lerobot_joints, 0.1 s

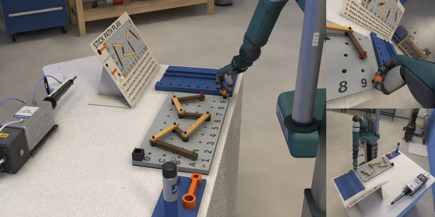R joints -34 45 112 -14 0, 511 325 949, 0 0 -100, 83 56 0, 16, tips 15 31 124, 24 62 125, 5 62 125. Torso joints 768. Base. Camera -1090 468 1774, 87 6 -49, 5 -100 -4
{"j1.pos": -34.2, "j2.pos": 44.8, "j3.pos": 111.7, "j4.pos": -13.6, "j5.pos": -0.1, "grip.pos": 17, "thumb_x.pos": 15.1, "thumb_y.pos": 31.0, "thumb_z.pos": 123.5, "index_x.pos": 23.7, "index_y.pos": 61.5, "index_z.pos": 124.7, "middle_x.pos": 4.7, "middle_y.pos": 62.2, "middle_z.pos": 124.6, "t1.pos": 768.5, "forward.pos": 0.0, "left.pos": 0.0, "turn_left.pos": 0.0}

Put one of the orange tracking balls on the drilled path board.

{"j1.pos": -34.1, "j2.pos": 44.7, "j3.pos": 111.5, "j4.pos": -13.4, "j5.pos": -0.2, "grip.pos": 3, "thumb_x.pos": 15.1, "thumb_y.pos": 30.0, "thumb_z.pos": 123.5, "index_x.pos": 23.7, "index_y.pos": 62.5, "index_z.pos": 124.7, "middle_x.pos": 4.7, "middle_y.pos": 63.2, "middle_z.pos": 124.6, "t1.pos": 768.6, "forward.pos": -0.1, "left.pos": 0.0, "turn_left.pos": 0.0}
